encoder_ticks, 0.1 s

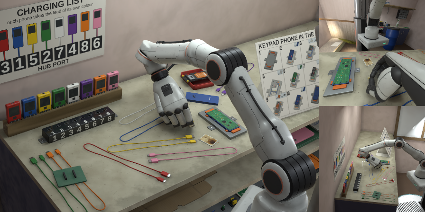R joints 24 53 64 -60 141 160, 494 -266 8, -37 -30 -88, -66 75 3, 0, tips 25 55 154, 27 76 157, 9 62 97, -14 58 87, -31 57 79. Torso joints 422. Camera -144 1156 1139, 39 -72 -57, -85 -52 8
2316,2645,2782,1364,3652,3868,0,25,55,154,27,76,157,9,62,97,-14,58,87,-31,57,79,422

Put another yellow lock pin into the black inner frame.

2332,2613,2816,1410,3608,3834,0,25,56,154,27,73,156,9,62,98,-15,58,87,-30,56,79,422
